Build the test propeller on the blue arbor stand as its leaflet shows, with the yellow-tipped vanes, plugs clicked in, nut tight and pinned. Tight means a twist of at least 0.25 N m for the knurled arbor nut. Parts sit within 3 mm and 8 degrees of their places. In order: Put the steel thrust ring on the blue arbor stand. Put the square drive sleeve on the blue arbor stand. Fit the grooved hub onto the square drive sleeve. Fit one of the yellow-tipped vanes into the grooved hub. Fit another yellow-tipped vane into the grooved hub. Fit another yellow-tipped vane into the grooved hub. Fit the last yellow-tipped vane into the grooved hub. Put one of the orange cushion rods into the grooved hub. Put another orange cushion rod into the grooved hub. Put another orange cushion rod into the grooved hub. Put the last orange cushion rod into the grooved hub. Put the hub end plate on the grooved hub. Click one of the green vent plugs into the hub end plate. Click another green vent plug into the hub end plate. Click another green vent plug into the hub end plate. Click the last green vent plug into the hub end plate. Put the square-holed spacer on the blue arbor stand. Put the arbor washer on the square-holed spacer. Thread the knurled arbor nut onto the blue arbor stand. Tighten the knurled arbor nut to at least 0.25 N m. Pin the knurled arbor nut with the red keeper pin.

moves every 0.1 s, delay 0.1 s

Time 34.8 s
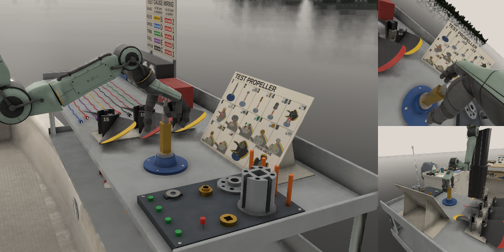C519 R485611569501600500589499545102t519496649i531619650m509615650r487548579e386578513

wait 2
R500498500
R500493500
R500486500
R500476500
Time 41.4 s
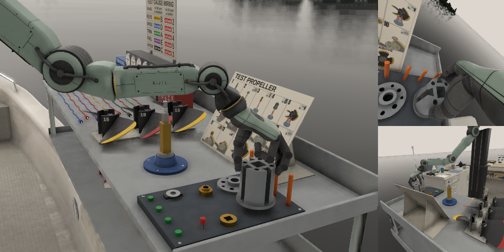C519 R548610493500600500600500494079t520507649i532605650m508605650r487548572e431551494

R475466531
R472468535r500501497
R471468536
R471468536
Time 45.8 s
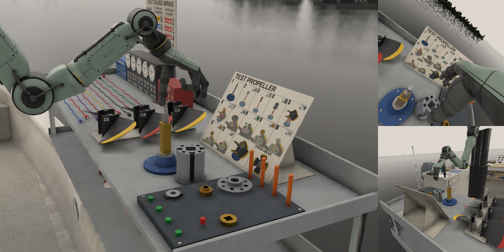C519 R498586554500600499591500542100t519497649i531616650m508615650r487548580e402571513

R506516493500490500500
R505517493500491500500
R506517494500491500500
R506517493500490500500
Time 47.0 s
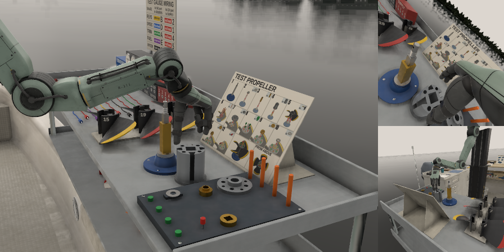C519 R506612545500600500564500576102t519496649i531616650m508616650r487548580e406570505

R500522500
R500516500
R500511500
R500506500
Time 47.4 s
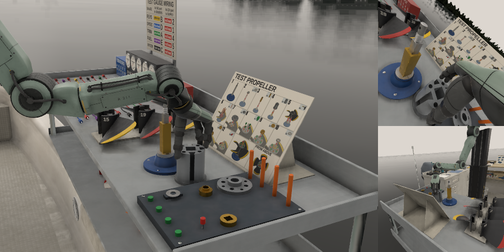C519 R506622545500600500564500577102t519496649i531616650m508616650r487548580e406570505

R500502500
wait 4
Rt500501500i500499500m500497500
Rt500503500i500497500m500496500
Rm500496500
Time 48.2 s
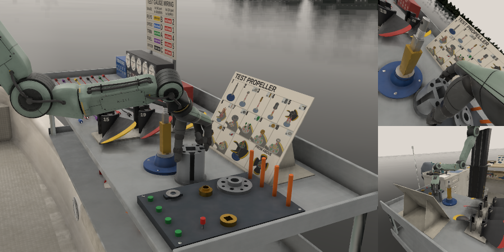C519 R506624545500600500564500577101t519496649i531616650m508616650r487548580e406571505

Rt500503500i500497500m500495500
Rt500503500i500497500m500495500
Ri500497500m500495500
Rt500502500i500497500m500495500
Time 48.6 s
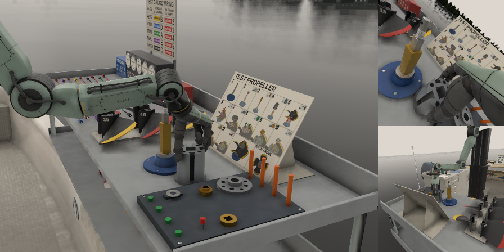C519 R506624545500600500564500577092t520500649i531612650m508610650r487548580e406571505

Rt500502500i500497500m500495500
Ri500497500m500495500
Rt500502500i500497500m500501500
Ri500497500
R499500500t500502500i500497500
Rt500497500i500501500
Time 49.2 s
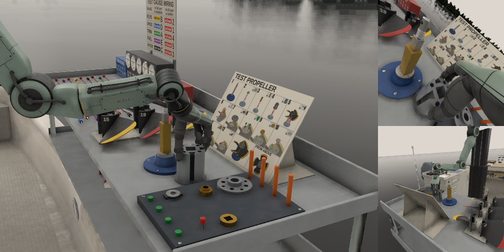C519 R506624545500600500564500577085t520503649i531607650m508607650r487548580e406571505

Rt500512500i499495500m500492499r500500498
Rt501530499i499486500m500484498r500500496
Rt503546494i499478499m500477496
R500497500r500500496
R500492500t503545493i498477498m499477495r500500497
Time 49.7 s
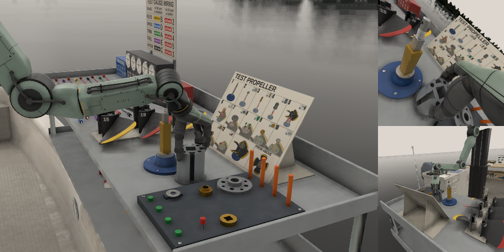C519 R506624545500600500564500577080t520506649i531605650m508605650r487548576e405571505

R500481500i498477498r500500497
R501467501t502544493r500500497
R499453502500498499500r500501497
R496446504500495500500
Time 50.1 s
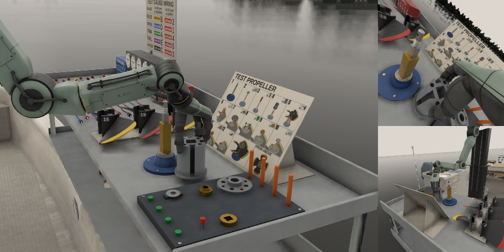C519 R506616545500600500564500577079t520507650i531605650m507605650r487548572e406571505

R494444506500494500500r500501497
R494445508500493500500
R493445509500492500500
R493444509500492501500r500502498
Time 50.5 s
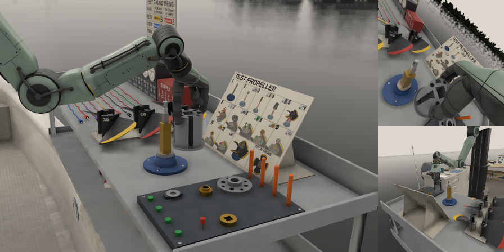C519 R503593548501600500556500583079t520507650i531605650m507605650r487549569e410568506

R493444508500492501500
R492444509501492500500
R489447513501492500500
R483452519500491501500
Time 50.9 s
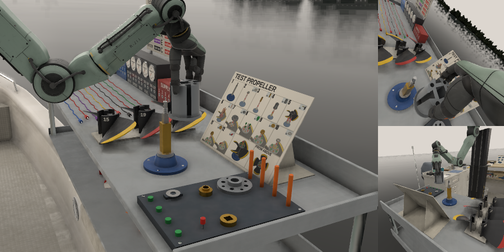C519 R500571552501600500546499589079t520507650i531605650m507605650r487551567e418562509

R477462526500491501500
R471478534500491500500
R471497533500493500500
R479516523500495501500
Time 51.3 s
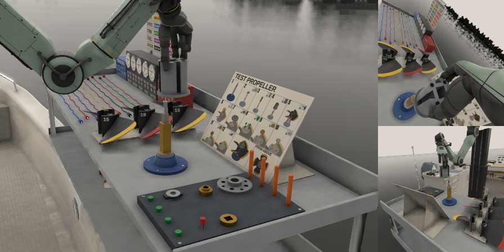C519 R489559564501600500533500594079t520507650i531605650m507605650r487551567e422558515

R489527512
R497529503
R500528499
R499528499
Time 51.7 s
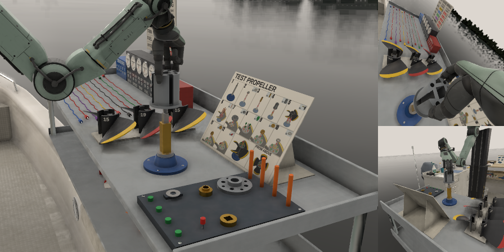C519 R485572569500600499531501595079t520507650i531605650m507605650r487551567e415563517

R498524500t501544493m501477496
R498516500
R499508499
R500502499
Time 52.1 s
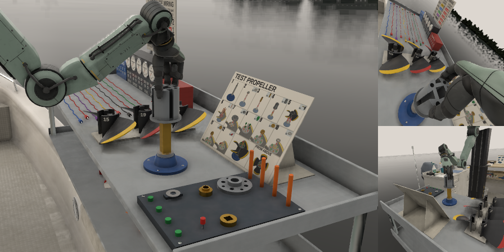C519 R485583569499600500531500595079t519507649i531605650m509605650r487551567e410567515

hold
hold
hold
hold
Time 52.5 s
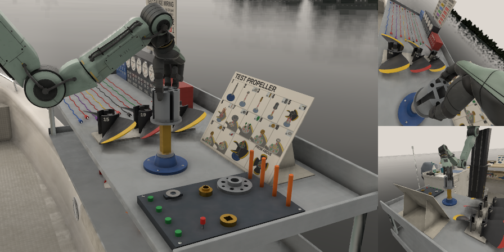C519 R485583569500600500531500595079t519507649i531605650m509605650r487551567e409567515

hold
R499496499
R499496498
hold
hold
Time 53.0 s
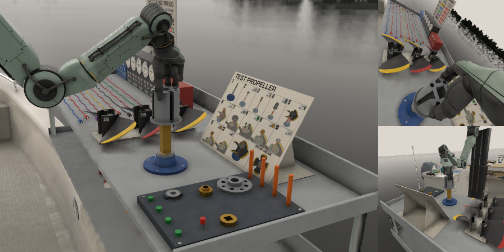C519 R485583569500600500531500595079t519507649i531605650m509605650r487551567e409567515

hold
R498497500t503544493
R497499499500501500500
R497501499
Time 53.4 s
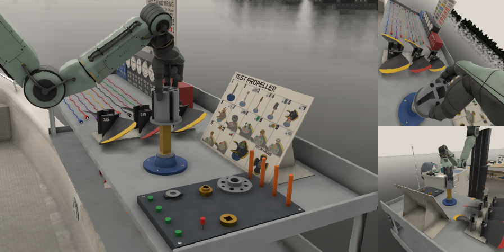C519 R485584569500600500531500595079t519507649i531605650m509605650r487551567e409567515

R498503499
R499502500
R500501500
hold
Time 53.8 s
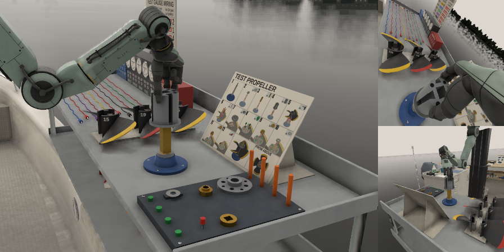C519 R485585569500600500531500595079t519506649i531605650m509605650r487551567e408568514

hold
Rt504544493m499477496
hold
hold
R500507500
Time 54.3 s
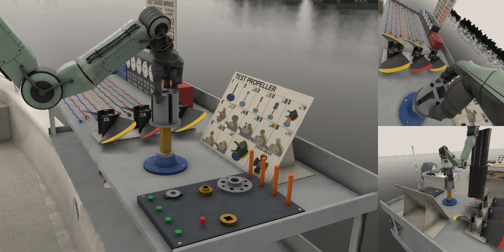C519 R485586569500600500531500595079t520506649i531604650m508605650r487551567e408568514

R500514500
R499524499
R500526499
R499528499
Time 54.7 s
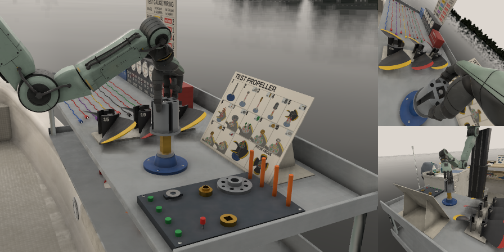C519 R485594569499600500531500595079t520506649i531604650m508604650r487551567e405570513

R498528499
R499525499
R499520499
R499512499
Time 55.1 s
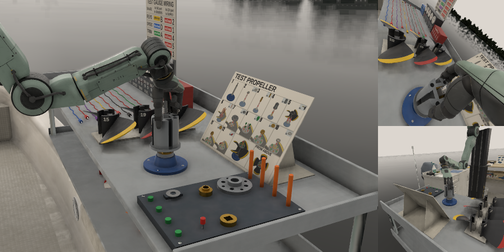C519 R485607569499600500532500595079t520506649i531605650m508605650r487551567e402572512

R499506499
hold
hold
hold
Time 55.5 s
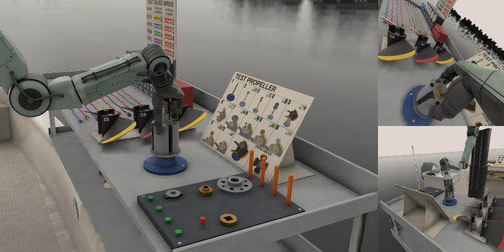C519 R485611569500600500532500595079t520506649i531605650m508605650r487551567e401572512

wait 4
R499499499t501527498i499486500m500486498
Rt500505500i500498500m500497500
Rt500499500i500501500m500501500
hold
Rt500499500i499500500m500501500
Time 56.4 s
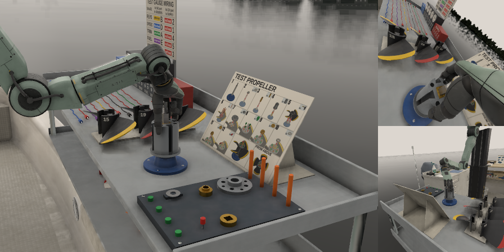C519 R485611569500600500532500595084t520504649i531607650m508607650r487551567e401572512

Ri500501500
Rt500496500i500503500m500503500
Rt500493500i500508500m500509500r500498505
Ri500508500m500510500r500499506
Ri500505500m500506500r500499508
Rt499499500m500501500r500499507
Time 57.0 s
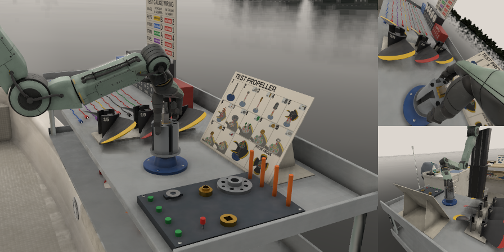C519 R485611569500600500531500595098t520498649i531615650m508615650r487550571e401572512

Rr500499506
R500497500m500499500
R500491500
R500482500
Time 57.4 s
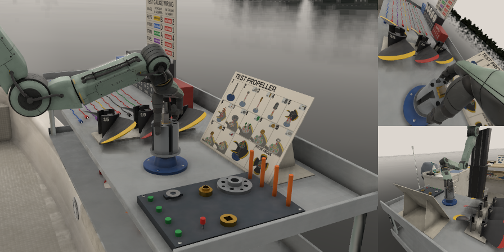C519 R485610569500600500531500595101t519497649i531616650m508617650r487549579e401572512

R500470500
R500462500
R500459500
R500463500
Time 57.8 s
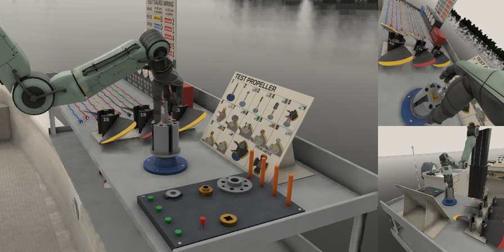C519 R485598569500600500531500595101t519497649i531616650m508616650r487549579e403571513

R500473500
R500485500
R501493501
hold
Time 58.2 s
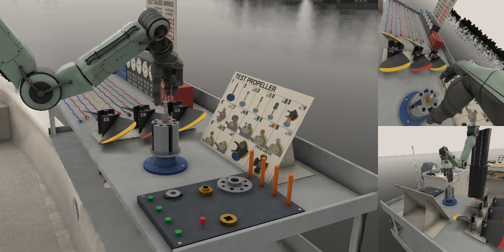C519 R484586569500600500531500595101t519497649i531616650m508616650r487549579e407568514

R500500500
hold
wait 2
R500501500
hold
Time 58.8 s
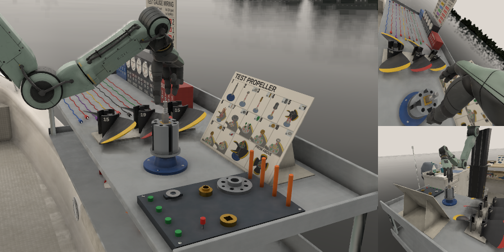C519 R485586569500600500531500595101t519497649i531616650m508616650r487549579e408568514

hold
hold
R497501505500499500500i500498500m500498500
R492503512500498500500t500504500i500495500m500494500
R485506521500496501500t500507500i500492500m500491500
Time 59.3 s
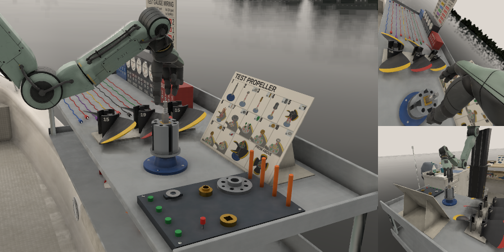C519 R484586569500600500531500595100t519497649i531615650m508616650r487549579e407568514

R479508528500494502500t500509500i500490500m500490500
R476509532500493502500t500509500i500489500m500490500
R475510534500492502500t500509500i500489500m500489500
R475510534500492502500t500508500i500489500m500489500
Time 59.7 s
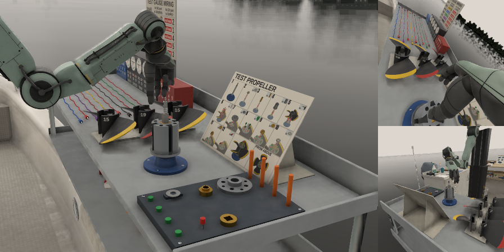C519 R476590581498600499523501597079t519506649i531604650m508604650r487549579e404569519

R476510534501493503500t500508500i500489500m500489500
R476510534501493503500t500508500i500489500m500489500
R475509533500492502500t500508500i500489500m500489500
R475509533500492502500t500509500i500489500m500489500
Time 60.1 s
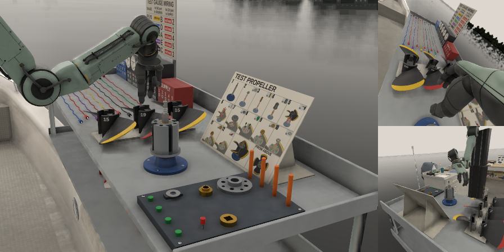C519 R465594596494600499511502599055t519516649i531590650m508590650r487549579e402569524

R475509534501493502500t500510500i500494500m500494500
R475510534501493502500t500511499i500496499m500495499
R475510534500492502500t500504499i500496499m500496499
R475509534500492502500t501514496i499491498m500491497r500500498
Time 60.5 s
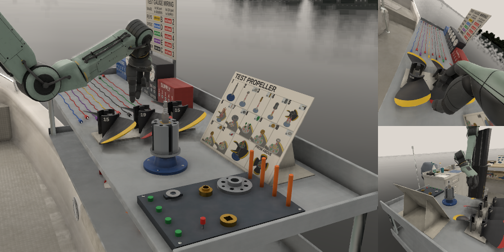C519 R453598611491600497500502600034t519528649i531580650m508580650r487549579e400567531

R476509534500493502500t500502500i500500501m501500500r500499500
R475510534500493502500t500501500i500501500m500501500
R475510534500492502500t500508498i500498499m500498499r500500499
R475509534500492502500t500500501i500502500m500502501r500500501
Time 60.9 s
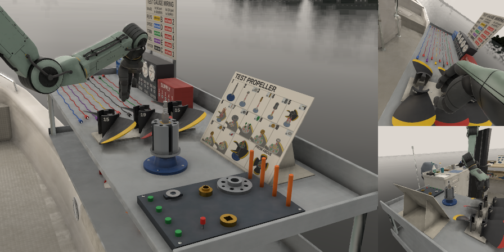C519 R442603626488599495488504599024t520534648i531577650m508577649r487548579e399564540

R476510533500493502500
R477513532501494502500
R479518528501494502500
R487524518501496501500
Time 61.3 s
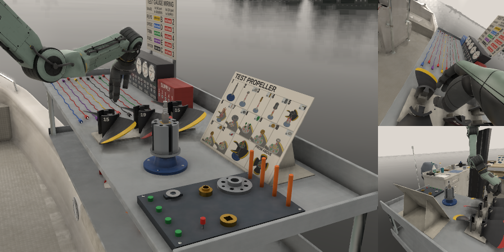C519 R431608641486599493476504597025t520534649i531578650m508578650r487548580e398558550

R495528508501498500500
R499525501
R501518499
R501512499
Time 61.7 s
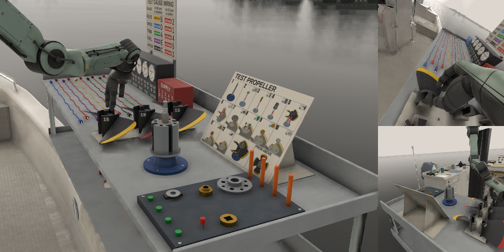C519 R427619646485599492472504596026t520534649i531579650m508579650r487548580e398555554

R500508499
R499504499
hold
R500500500
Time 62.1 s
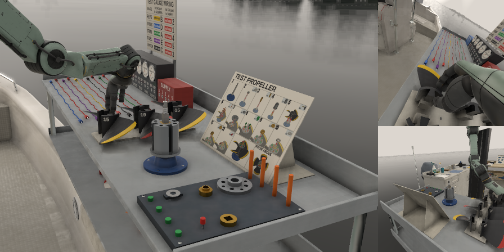C519 R427623646485599493472503596026t520534649i531579650m508579650r487548580e398555554

hold
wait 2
R499501500499500500500
hold
hold
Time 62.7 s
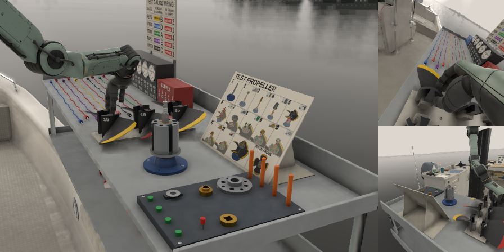C519 R427623646485599492472503596026t520534649i531579650m508579650r487548580e398555554

hold
hold
R501500500
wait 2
R500500500
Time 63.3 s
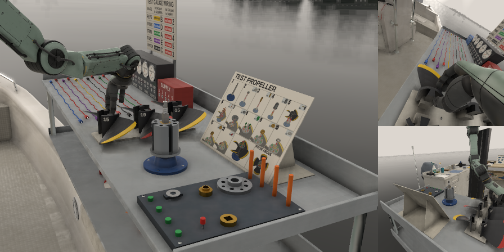C519 R427623646485599492472504596026t520534649i531579650m508579650r487548580e399555554

hold
Rt501509500i497492500m497492500
Rt505531492i497483495m498484493
Rt506536486i498483494m498484492
Rt507540480i499483493m500484491
Rt506539478i499484492m501485490
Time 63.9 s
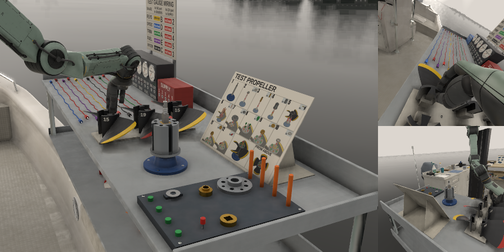C519 R428624645485599491472504596000t522546647i528568647m506563643r487548580e399555554

Rt505538477i498484492m501486489
Rt504538477m502487490
hold
Ri499485493
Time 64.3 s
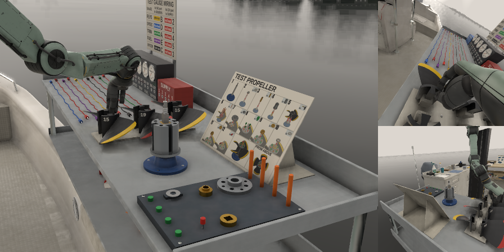C519 R428624645485599492472504596000t523547646i528567646m505560641r487548580e399555554

Rm501488492
hold
hold
hold
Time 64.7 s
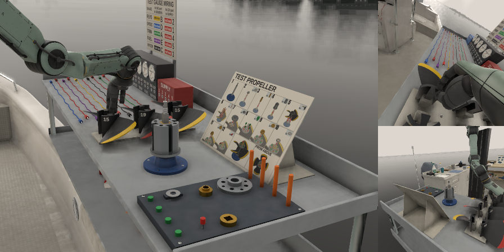C519 R428624645485599492472504596000t524546646i528567647m507561642r487548580e399555554

R498496502
R499494501
R499489501
R499482501
R498474501
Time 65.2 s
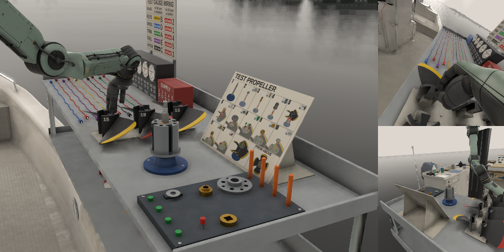C519 R428623645485599492472504596000t524547646i528567647m507561642r487548580e398556553

R499469501
R499470500
R500472500
R501473499
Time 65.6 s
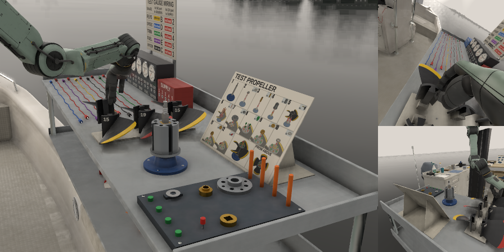C519 R427612645486599492472503596000t524548646i529569647m507561642r487548580e398556553

R504471496500500501500
R513472485501500502500
R524474473502500502500
R532480464503499502500
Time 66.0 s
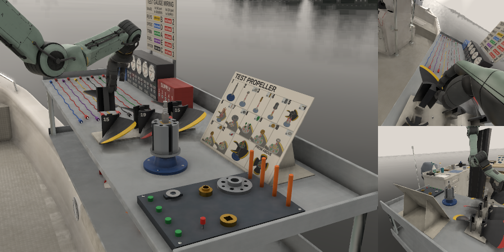C519 R430600642485599493472503596000t524549645i528570647m507561642r487548580e399556552

R535485461504499503500
R536488460504499503500
R536488460503499502500
R535487460503499502500
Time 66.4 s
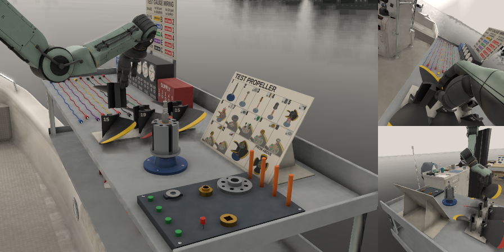C519 R445592626482598499472496596000t524549645i528570647m507561642r487548580e407558543

R535487460504499502500
R536487460504499502500
R536487460503499502500
R536487460503499502500
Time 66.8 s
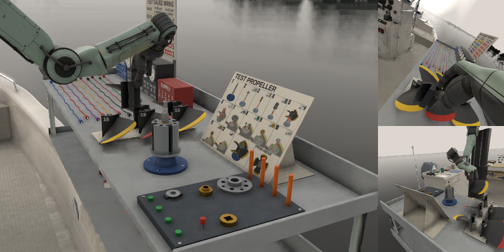C519 R460587609480598505470489595000t524549645i528570647m507561642r487548580e415556534

R535488461503499502500
R535487461504500502500
R534489462504500502500
R530497466503499502500
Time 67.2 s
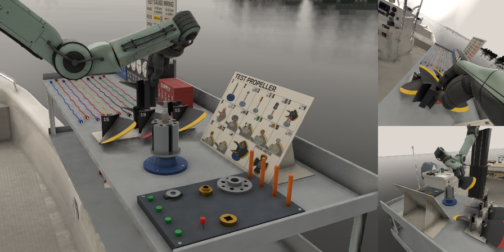C519 R476581592478597510470483594000t524549645i528570647m507561642r487548580e425551526

R524506472502499502500
R514512484501500501500
R504512496
R500507501
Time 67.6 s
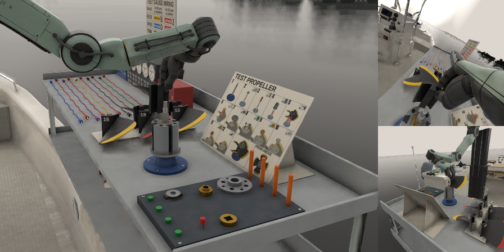C519 R486583580475596514470478593000t524549645i528570647m507561642r487548580e433545521

R499502501
hold
hold
hold
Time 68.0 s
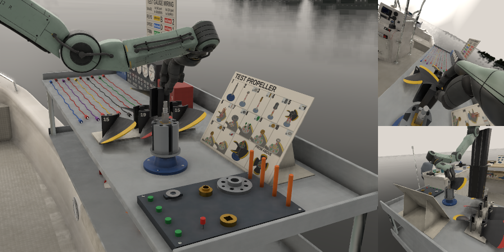C519 R486585580475596514470479593000t524549645i528570647m507561642r487548580e433545521

hold
hold
hold
R500501499502499499500
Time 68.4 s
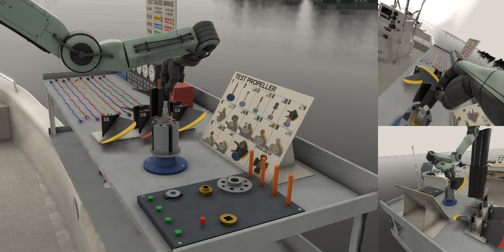C519 R486586580475596514470479593000t524549645i528570647m507561642r487548580e433545521

R501503499503498498500
R500506500502498498500
R500507500
R499507500
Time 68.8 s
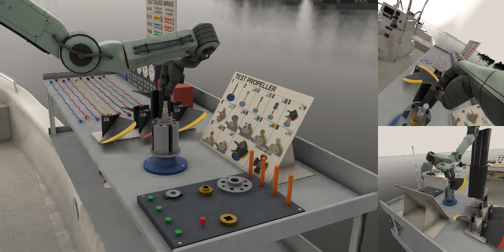C519 R487587580478596516467477592000t524549645i528570647m507561642r487548580e432546520

R500505500
R500503500
hold
hold
